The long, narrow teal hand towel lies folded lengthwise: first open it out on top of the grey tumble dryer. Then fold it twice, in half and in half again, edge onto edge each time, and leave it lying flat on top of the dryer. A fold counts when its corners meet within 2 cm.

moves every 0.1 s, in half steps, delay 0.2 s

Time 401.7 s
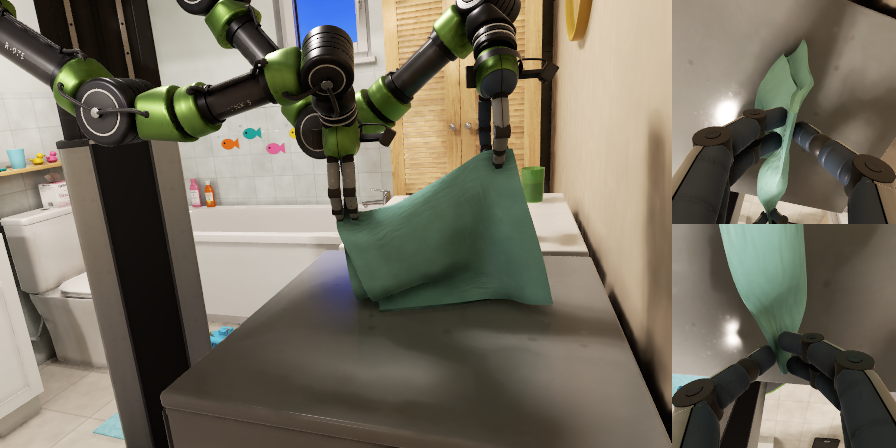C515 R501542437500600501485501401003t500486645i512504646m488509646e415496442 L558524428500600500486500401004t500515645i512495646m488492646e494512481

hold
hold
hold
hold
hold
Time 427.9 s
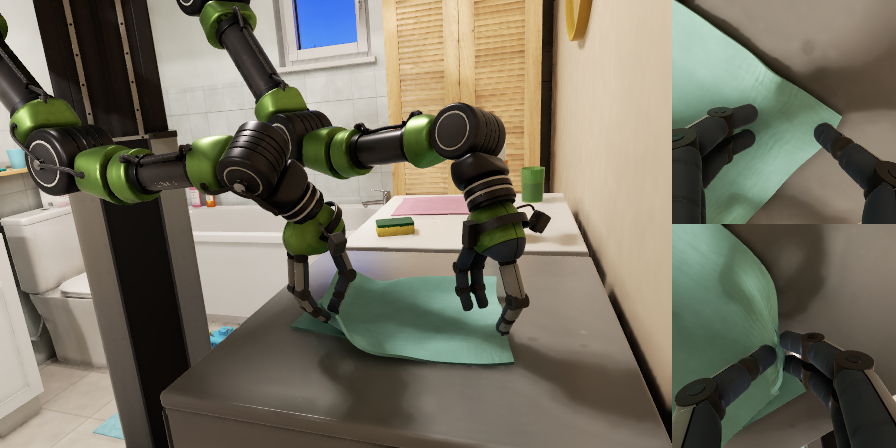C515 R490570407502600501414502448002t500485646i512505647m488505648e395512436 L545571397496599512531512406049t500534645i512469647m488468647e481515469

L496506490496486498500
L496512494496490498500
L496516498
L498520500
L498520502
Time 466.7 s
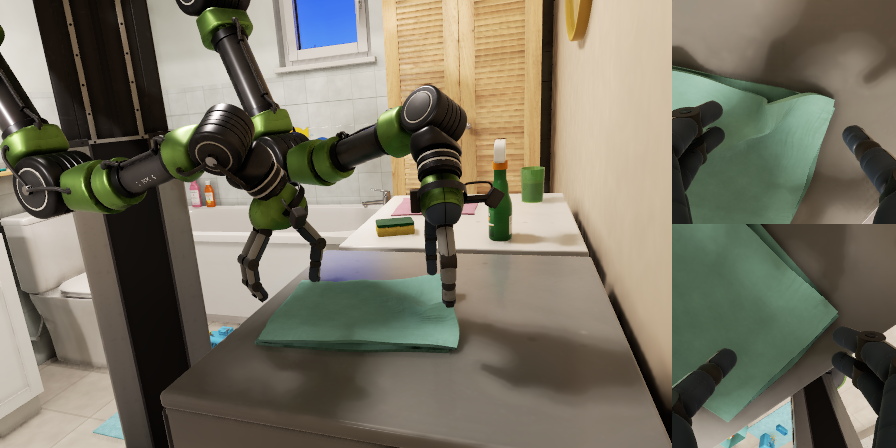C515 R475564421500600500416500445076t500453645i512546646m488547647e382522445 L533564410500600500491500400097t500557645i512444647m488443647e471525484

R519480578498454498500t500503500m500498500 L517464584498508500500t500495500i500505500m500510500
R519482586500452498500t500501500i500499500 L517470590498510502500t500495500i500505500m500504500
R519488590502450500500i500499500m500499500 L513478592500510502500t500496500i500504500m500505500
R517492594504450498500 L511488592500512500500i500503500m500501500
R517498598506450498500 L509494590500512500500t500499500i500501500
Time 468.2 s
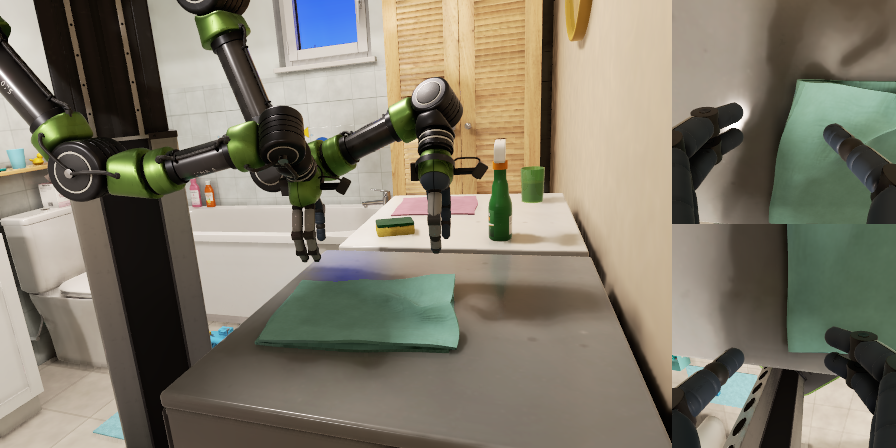C515 R485563466506599516478517404065t500458645i512541646m488541647e392518453 L539561451499600500473499404065t500542645i512459647m488459647e467529499

R498502498504500498500t500505500i500495500m500495500 L494514490500502500500t500495500i500505500m500505500
R498506498508500498500 L492530480500504500500
R500510496512500496500t500505500i500495500m500495500 L488546470500508500500m500505500
R500512496514500496500t500505500i500495500m500495500 L490552468500508498500t500496500i500503500
R500512496i500497500m500497500 L490552474t500499500i500501500m500501500
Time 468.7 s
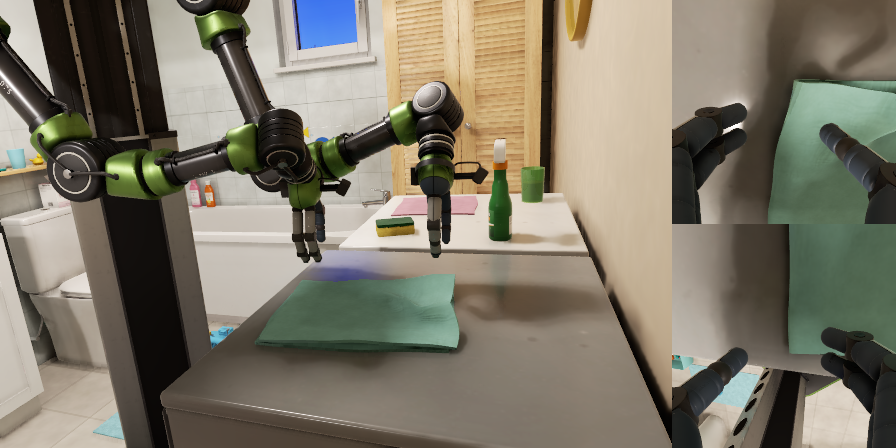C515 R485564465507598518479519404058t500462645i512537646m488537647e392518453 L539563449499600500472499404058t500538645i512463647m488463647e467529498

R500514496508502498500i500497500m500497500 L492550482500504498500
R502512498t500503500i500498500m500497500 L494542492t500501500
R502512498t500500501i500499500m500499500 L496536498
R502512498 L496532500
R500514498t500499500 L498530500
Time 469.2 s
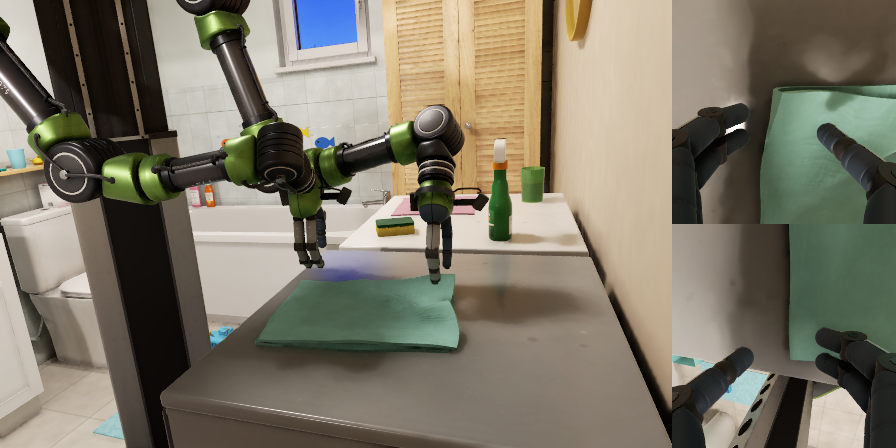C515 R485567465508597524478525406049t500467645i512533647m488533647e392518452 L538573445499600500468500405055t500536645i512464647m488464647e466529498

L496522500
R498506500
hold
hold
L498498502
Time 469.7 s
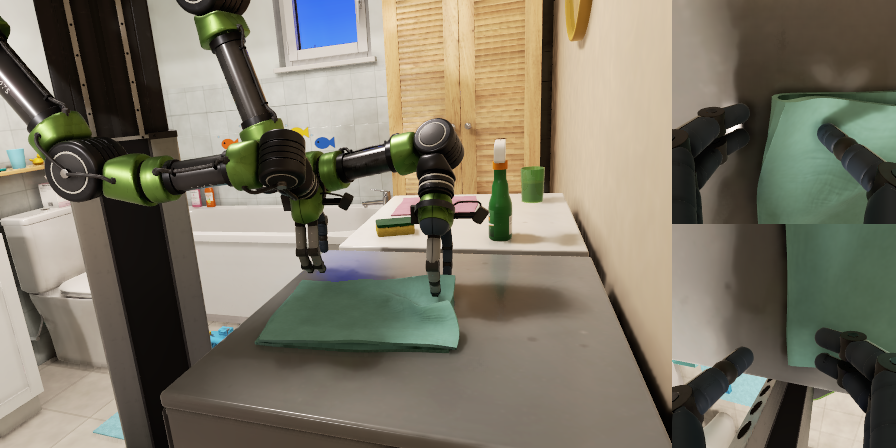C515 R486569464508597524478526406050t500466645i512533647m488533647e392518451 L538578445500600500468500405055t500536645i512464647m488464647e465529498

hold
Lt500496500i500504500m500505500
Lt500495500i500505500
Lt500495500i500505500m500505500
Lt500495500i500505500m500506500
Lt500495500i500505500m500506500
Lt500495500i500505500m500506500
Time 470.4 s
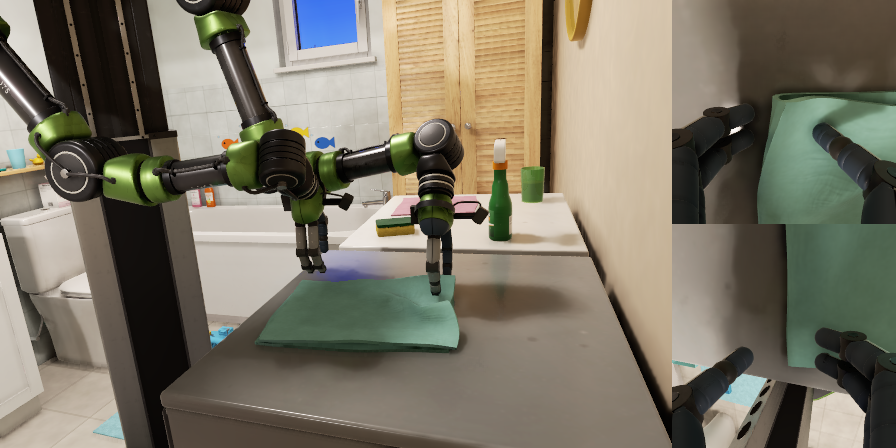C515 R486569464508597524478525406050t500466645i512533647m488533647e392518451 L538578445500600500468500405046t500532646i512468647m488469647e465529498

Lt500495500i500505500m500506500
Lt500495500i500505500m500506500
Lt500495500i500505500m500506500
Lt500495500i500505500m500506500
Lt500495500i500505500m500506500
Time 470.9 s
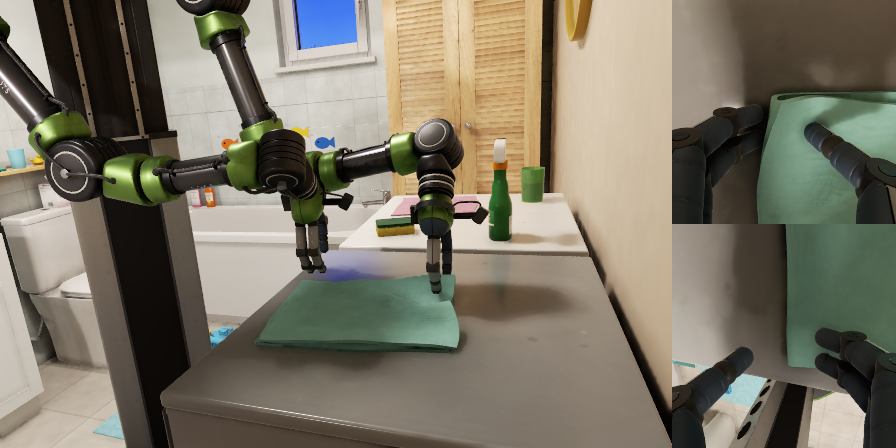C515 R486569464508597524478525406050t500466645i512533647m488533647e392518451 L538578445500600500468500405030t500524646i512476647m488478647e465529498

Lt500495500i500505500m500506500
Lt500495500i500505500m500506500
Lt500495500i500505500m500506500
Lt500495500i500505500m500506500
Lt500495500i500505500m500506500
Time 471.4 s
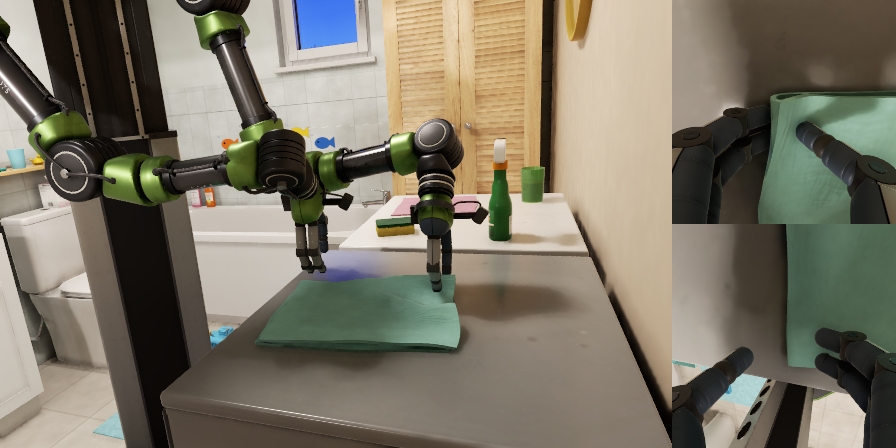C515 R486569464508597524478525406050t500466645i512533647m488533647e392518451 L538578445500600500468500405017t500518646i512483647m488485647e465529498

Lt500494500i500505500m500507500
Lt500494500i500506500m500507499
Lt500493500i500506500m500508499
Lt500497499i500506500m500506499
Li500507499m500503498
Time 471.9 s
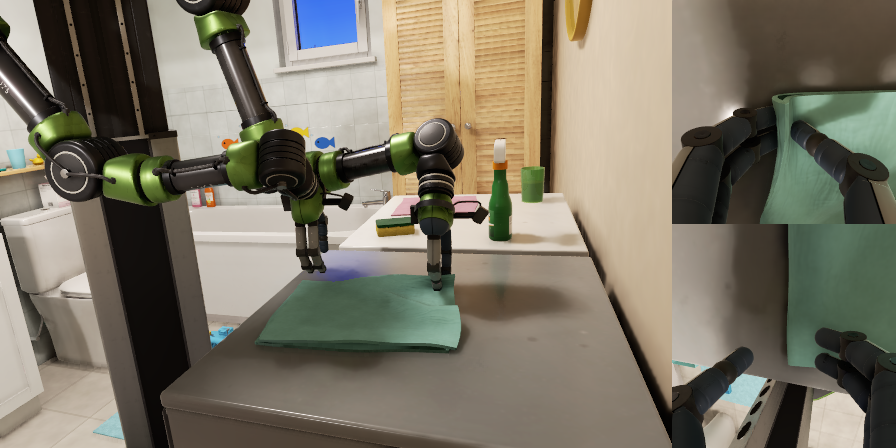C515 R486569464508597524478525406050t500466645i512533647m488533647e392518451 L538578445500600500468500405006t500513647i512489647m488491648e465529498

Li500508499m500503498
Li500508498
Lt500496498i500503498
Lt500492497i500505497m500506498
Lt500489496i500507497m500509497
Lt500488495m500509496
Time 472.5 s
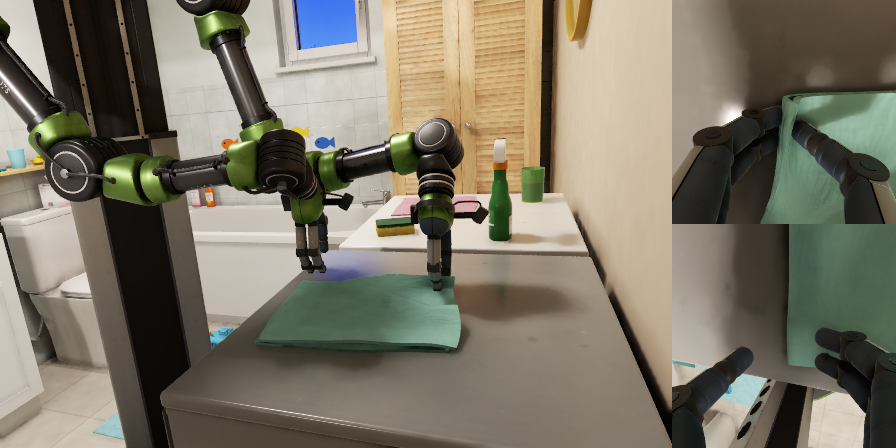C515 R486569464508597524478525406050t500466645i512533647m488533647e392518451 L538578445500600500468500405005t500514647i512493648m488491648e465529498

Li500508497
hold
Lt500489496
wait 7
L498480500
L498462500
L498446498
R498500500 L498440498
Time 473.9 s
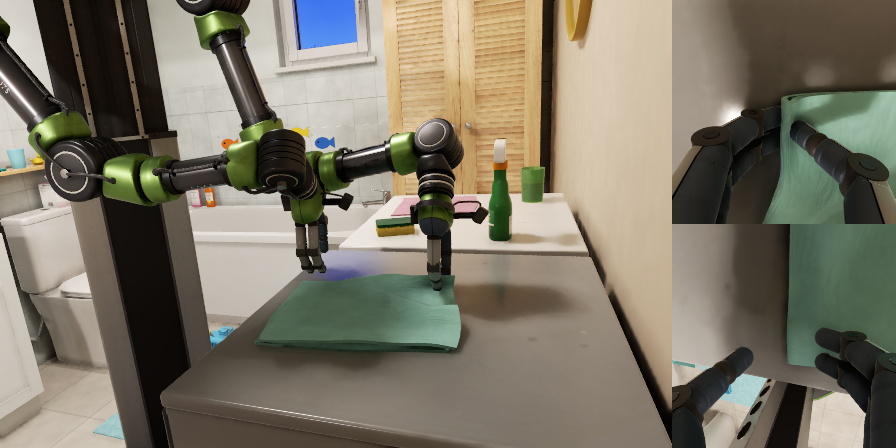C515 R486569464508597524478525406050t500466645i512533647m488533647e392518451 L538578445500600500468500405003t500513646i512493647m488493647e465529498

R498504502494502502500 L496440494
R498508506486502504500 L494442488500502500500
R500512510474500508500 L492442482
R500514510468500510500 L492448478500504500500
R500510508474500508500 L492462484
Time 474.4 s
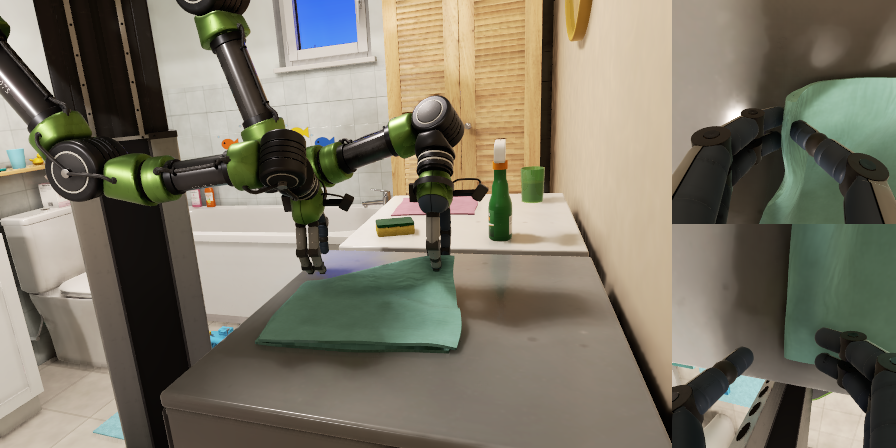C515 R486570464508597522478523405050t500466645i512533647m488533647e393518452 L538567444500600500468500405003t500513646i512493647m488493647e466529497

R498506506
L496488496
hold
L498496500
hold
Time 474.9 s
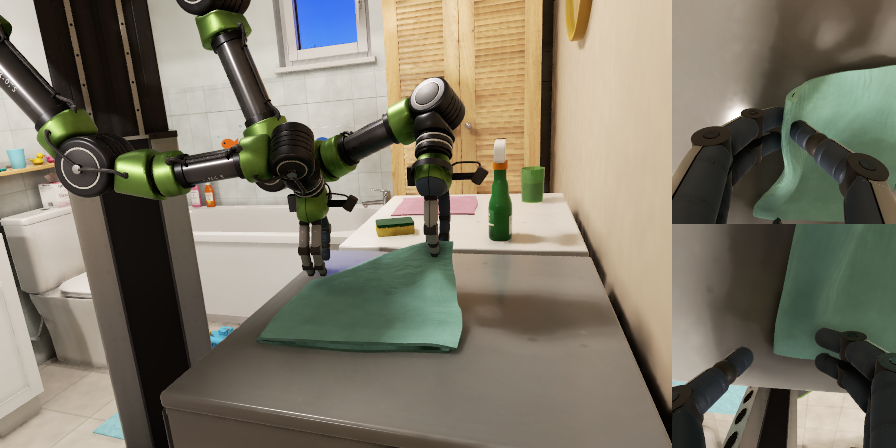C515 R486572465503600508477508403050t500466645i512533647m488533647e394517455 L537561441500600500466500406003t500513646i512493647m488493647e468528495

hold
R508502500496510502500 L498498504486500502500
R516506500492522504500 L498498504472500504500
R524512502486530506500 L498498506464500506500
R526516502482532506500 L498498506466500506500
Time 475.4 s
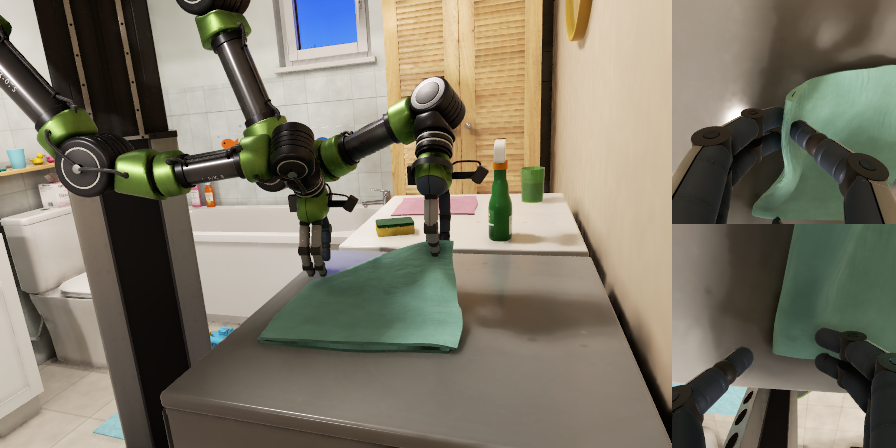C515 R487572465502600507475507404050t500466645i512533647m488533647e395517455 L537561441499600497466497406003t500513646i512493647m488493647e468528496

R522520502480528508500
R518522502480522508500 L498498502488500502500
R512524502482516508500
R506526502482510506500
hold
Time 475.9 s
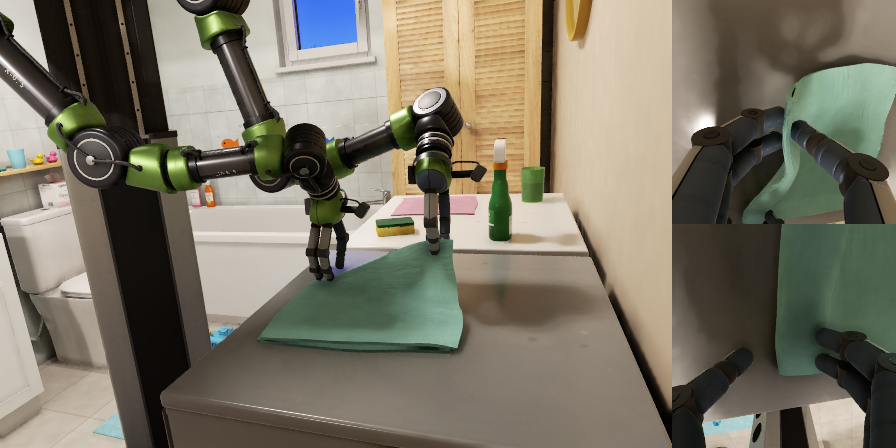C515 R492576465497600495457494410050t500466645i512533647m488533647e399514457 L537561441496598480467480408003t500513647i512494647m488493647e466529499

R500510502492502502500
hold
hold
hold
hold
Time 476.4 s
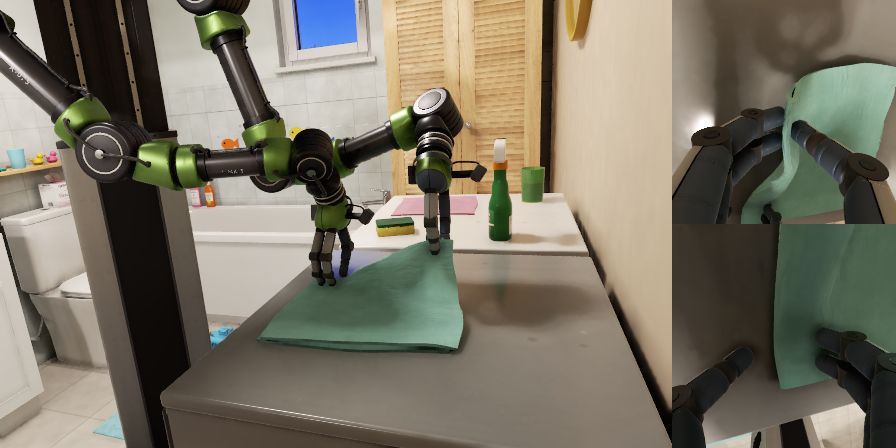C515 R492579465494599488454487412050t500466645i512533647m488533647e401512459 L537561441496598480467479408003t500513647i512494647m488493647e466529499

R496498498498500500500t500505500i500495500m500495500
R494498496
R494498494496500502500t500505500i500495500m500495500
R492498494496500502500t500505500i500495500m500494500
R494498494496500502500t500505500i500495500m500494500
R494498494496500502500t500505500i500495500m500494500
R494498494t500505500i500495500m500494500
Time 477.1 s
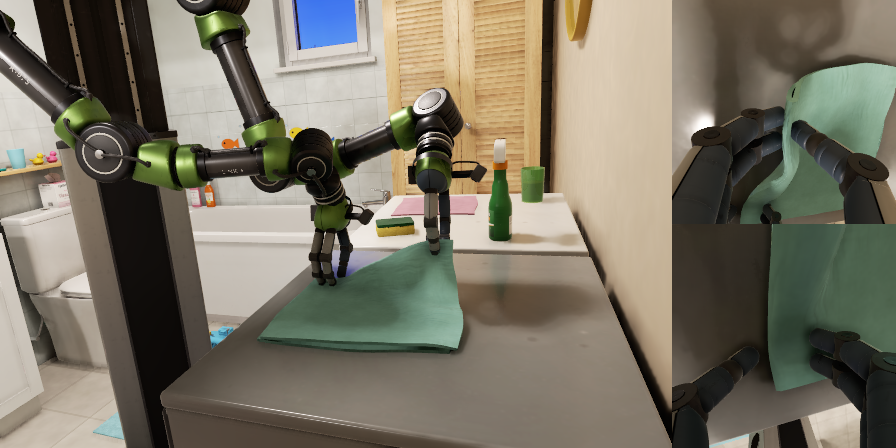C515 R492579464493599487454485412039t500471645i512528647m488528647e401512459 L537561441496598480467480408003t500513647i512494647m488493647e466529499

R494498492t500505500i500495500m500494500
R492498492500500500500t500505500i500495500m500494500
R492498492502500498500t500505500i500495500m500494500
R492498492504500498500t500505500i500494500m500494500
R492498492506500496500t500505500i500494500m500494500
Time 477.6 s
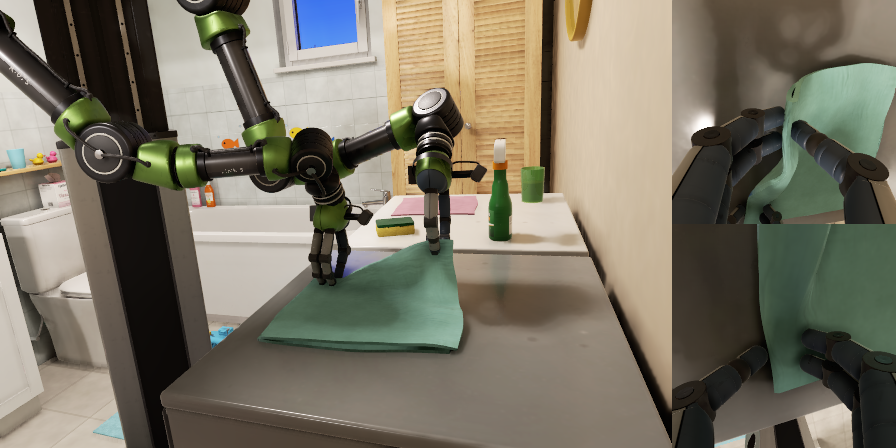C515 R491579463492599485455483413025t500478646i512522647m488519647e401512459 L537561441496598480467480408003t500513647i512494647m488493647e466529499

R492498492508500496500t500506500i500494500m500494500
R492498492512500494500t500506499i500493499m500494499
R492498490514500494500t500502499i500492499m500493499
R492500490518500492500i500492499m500493499
R492500492516500492500i500493499
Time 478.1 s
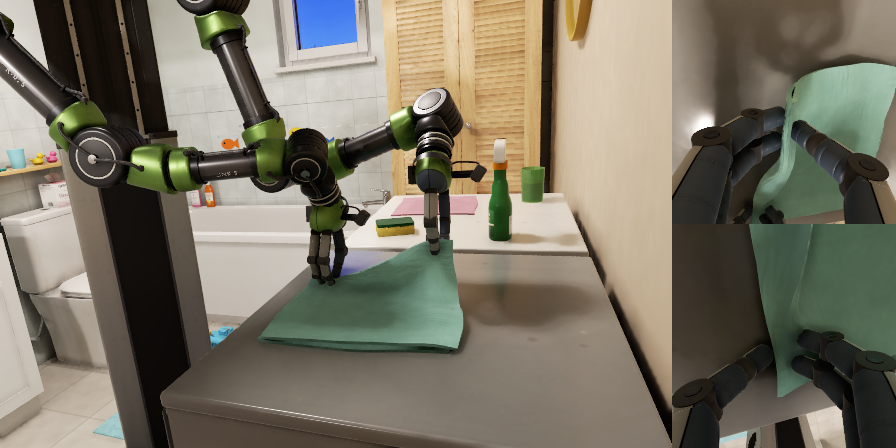C515 R490578461495599489454488412015t500483646i512518648m488512647e399514458 L537561441496598480467479408003t500513647i512494647m488493647e466529499

R494500494514500492500i500493499m500494499
Rt500502499i500493499m500494499
R496500500506500498500i500493499m500494499
Rt500502499i500493499m500493499
R496502502i500492499
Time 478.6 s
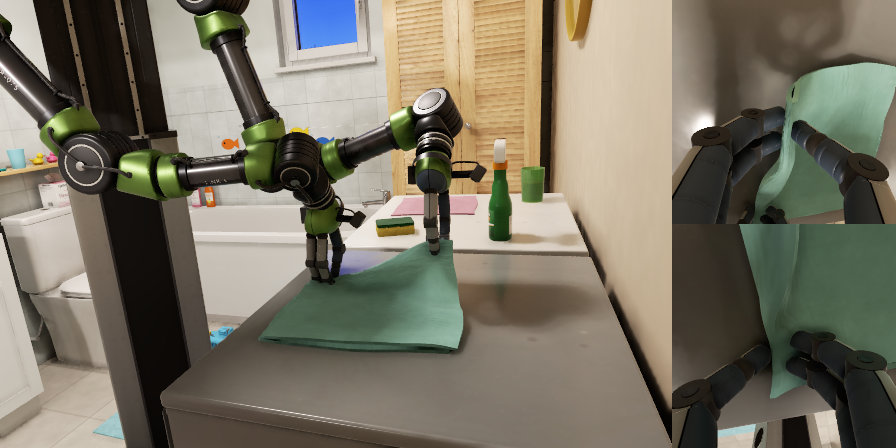C515 R490578460500600499454499411012t500480646i512512648m488507647e396516455 L537561441496598480467480408003t500513647i512494647m488493647e466529499

Rt500505498i500496498m500496498
Rt500509497i500494497m500494497
Rt500512496i500492496m500493496
hold
hold
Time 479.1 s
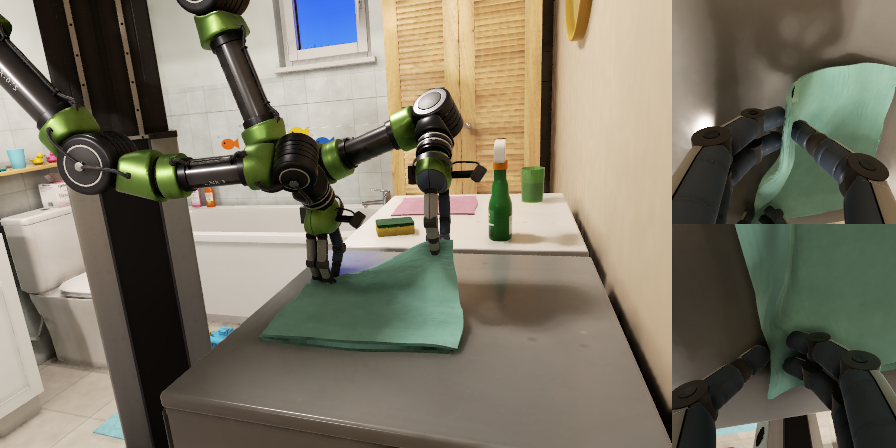C515 R490578460500600500454500411010t500480646i512509647m488505647e396516455 L537561441496598480467480408003t500513647i512494647m488493647e466529499

Rt500508498
hold
R496502502
R494496500504498500500
R492488496508494498500
R490480494510492498500
R490476492512492498500
R490472492512492498500
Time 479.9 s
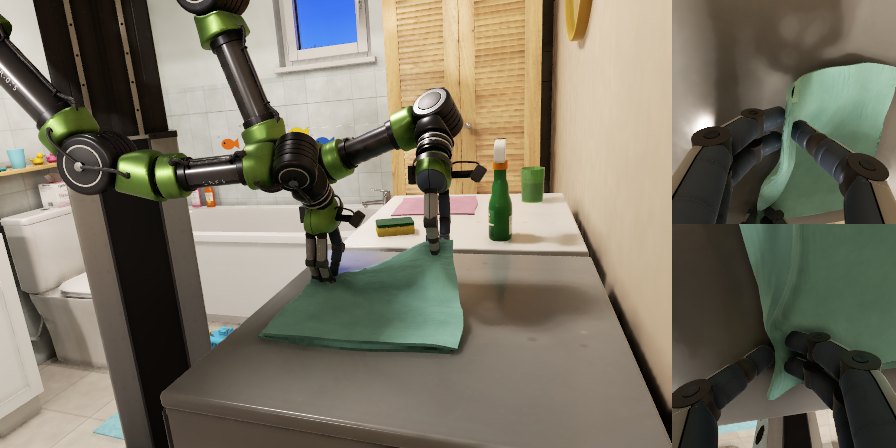C515 R489577459500600501455501411006t500484645i512508647m488505647e396516454 L537561441496598480467479408003t500513647i512494647m488493647e466529499

R490472492512492498500
R492478496510494498500
R494486498
hold
hold
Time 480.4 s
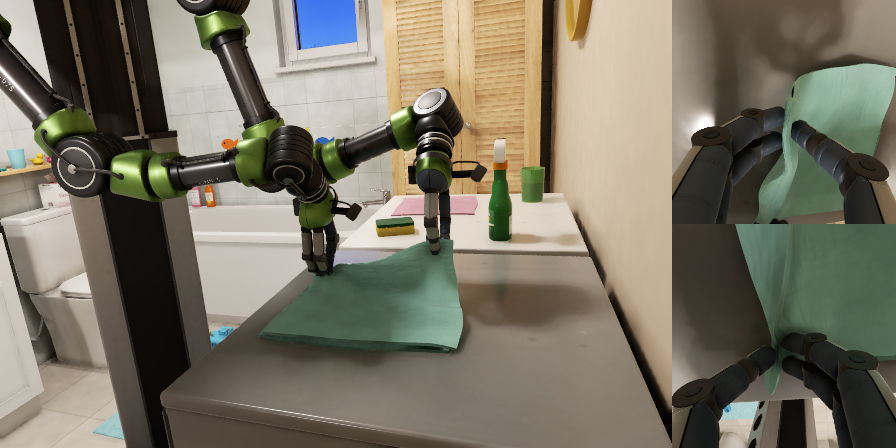C515 R488573458502600509460509409002t500485644i512506646m488505647e395516452 L537561441496598480467479408003t500513647i512494647m488493647e466529499

hold
hold
R496484488496496500500 L496496490506500500500
R496468474494494498500 L496494478510500500500
R494456458494494498500 L496492464516500500500
R491452448496496498500 L496492456520500498500
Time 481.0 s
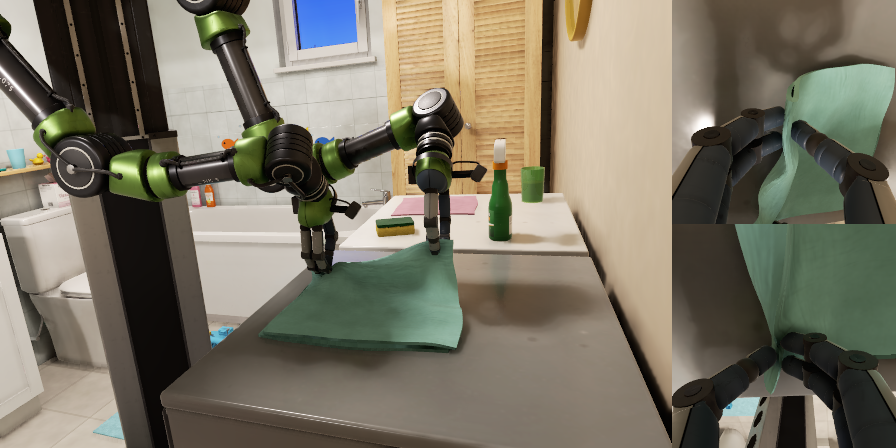C515 R488572458501599510460510409002t500485644i512506646m488505647e395516452 L537561441496598480467480408003t500513647i512494647m488493647e466529499

R487454440500496498500 L491490448522500496500
R485456434504498498500 L489490442524500494500
R483464432506498498500 L487490436526500492500
R481474430506500498500 L487494434526500492500
R481484432506500498500 L485496434524500492500
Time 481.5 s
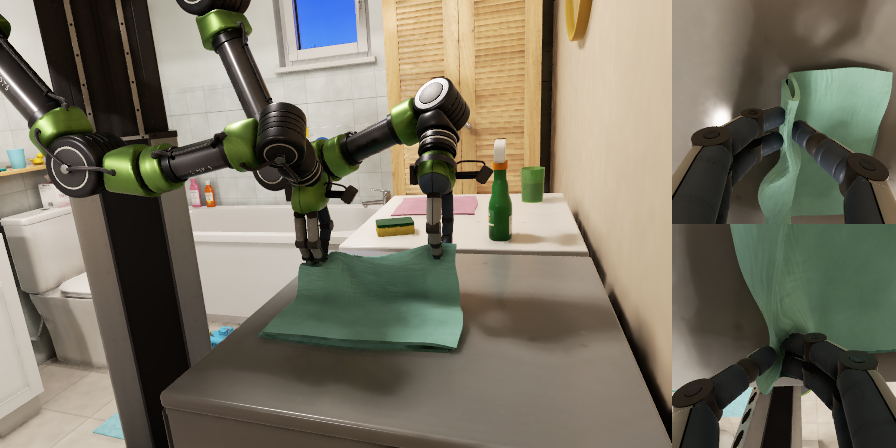C515 R487563448503600508464509407002t500485644i512505646m488504647e395516448 L536560433497600493467493406003t500513647i512493647m488493647e470527493

R481492436506500498500 L485500438520500494500
R488494454 L488500454514500494500
hold
hold
R496498498
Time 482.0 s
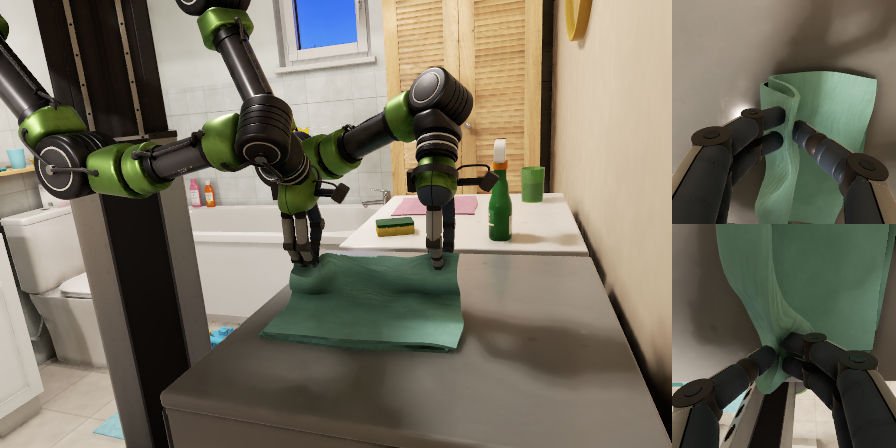C515 R484560435504599513464513408002t500485644i512505646m488504647e394515442 L534559421502600509467509406003t500513646i512493648m488493647e473524484

hold
hold
hold
hold
hold
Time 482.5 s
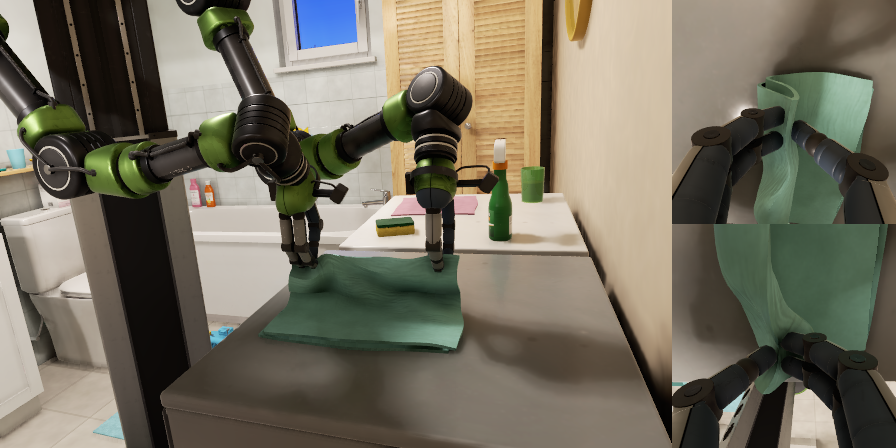C515 R483560434504599513464514408002t500485644i512505646m488504647e394515441 L534559420503599510467510406003t500513646i512493648m488493647e473524484

R492500490512500496500 L494500488514500498500
R488504478524500494500 L490504476526500494500
R484510464534500492500 L486508460538500490500
R482514456538500490500 L484514454542500488500
R480520452538500490500 L481518448542500486500
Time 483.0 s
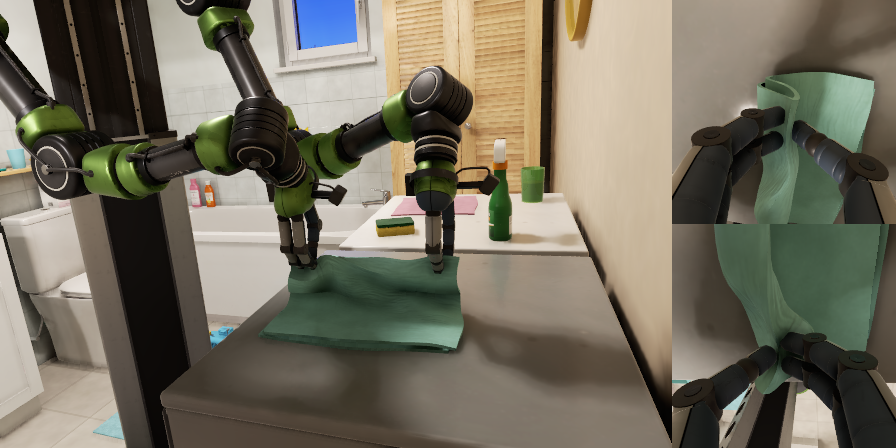C515 R483560433505598517464518408002t500485644i512505646m488504647e394515440 L533560419504599515467515407003t500513646i512493648m488493647e473523481

R477524450536502490500 L481522448538500488500
R480530452532502490500 L482528452532500490500
R480534454526500492500 L482532456526500492500
R482536462518500494500 L484534462518500494500
R486534468 L488534468
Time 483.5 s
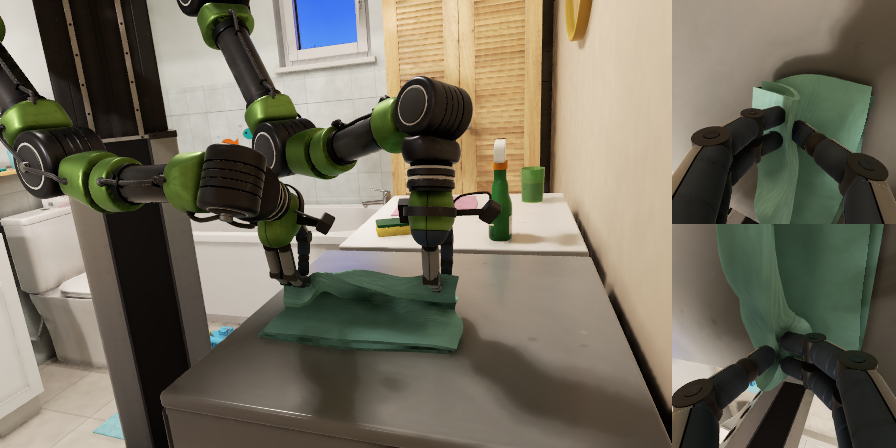C515 R480564424512591541466542416002t500485645i512505646m488504646e393512431 L531564409511591541469542415002t500512646i512493648m488492647e475517468

R488534476 L490534476
R492532482 L492532484
R492524490 L494522492
R496512496 L496512496
hold
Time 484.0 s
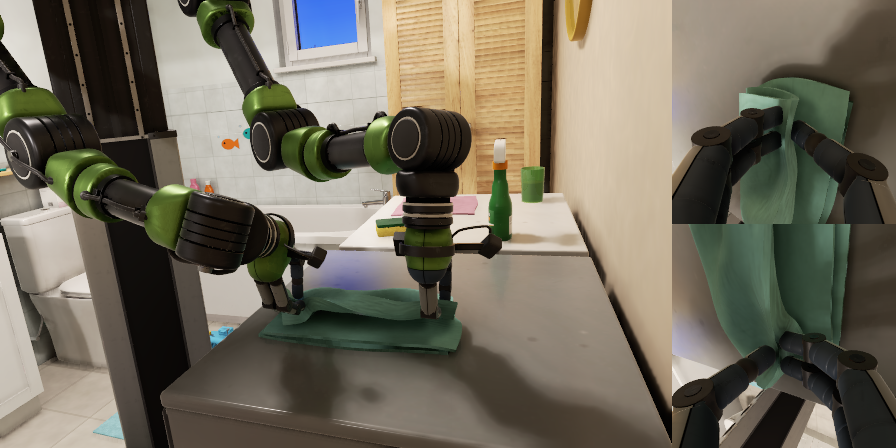C515 R477571418514587548467550420002t500485645i512505646m488504646e395507425 L529571403513587548470550419002t500512646i512493648m488492647e476513462

hold
hold
R494490496498490494500 L498494498
R492484492498480488500 L498492496
R488482486494470482500 L498490494
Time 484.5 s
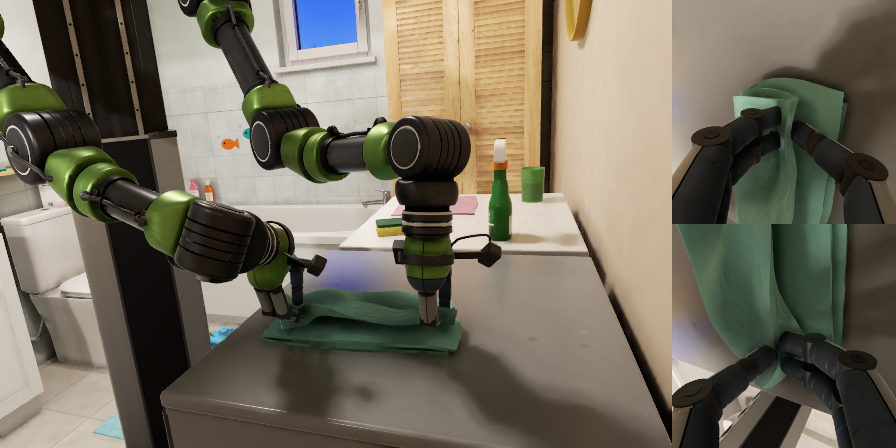C515 R477573417514587548467550420002t500485645i512505646m488504646e396506424 L528573403514587548470550418003t500512646i512493648m488492647e476513461

R488486484492462480500 L496494492
R486494486488458478500 L496500494
R490498488486460480500 L496506494
R490500494488470486500m500494498
hold
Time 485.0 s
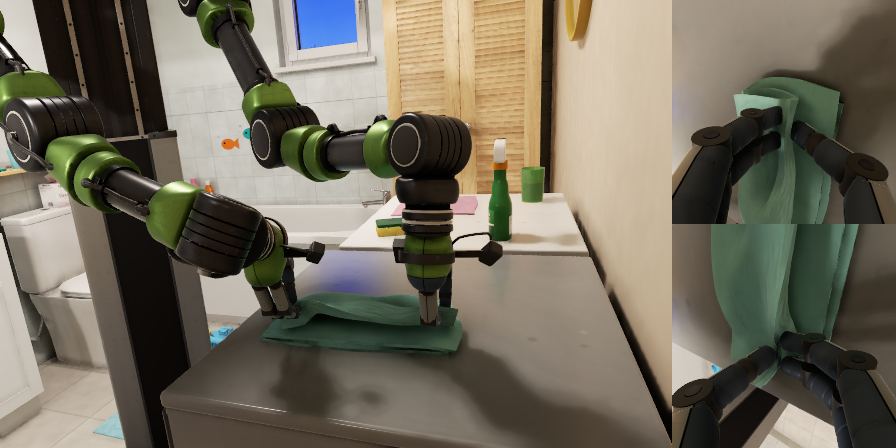C515 R476571414514587546491548413002t500485645i512505646m488503646e399501421 L528572401513587548470549418003t500512646i512493648m488492647e476512460

R494498500
hold
Rt500506498
hold
R494498502
